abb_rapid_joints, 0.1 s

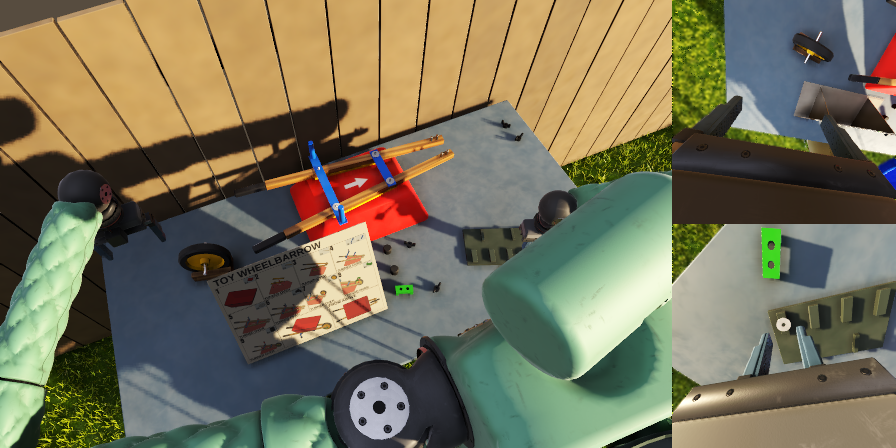R joints 48 78 -93 134 -129 66 86, 404 -371 67, 0 0 -100, 36 93 0, 35. L joints 86 85 -85 110 90 -92 25, 628 601 403, 0 0 -100, 0 -100 0, 110. Torso joints 792. Base. Camera -5 283 1303, 49 -11 -87, -35 -93 -8
T_ROB_R: MoveAbsJ [48.1,77.9,-92.9,133.7,-129.4,66.0,85.7], vmax, fine, tool0;
T_ROB_R: g_MoveTo 34.6;
T_ROB_L: MoveAbsJ [86.5,85.1,-84.7,110.1,90.2,-91.6,25.1], vmax, fine, tool0;
T_ROB_L: g_MoveTo 110.0;
Set_torso [791.9];
Set_base [0.0,0.0,0.0];

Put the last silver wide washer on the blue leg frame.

T_ROB_R: MoveAbsJ [47.7,77.7,-93.0,133.2,-129.7,65.7,85.7], vmax, fine, tool0;
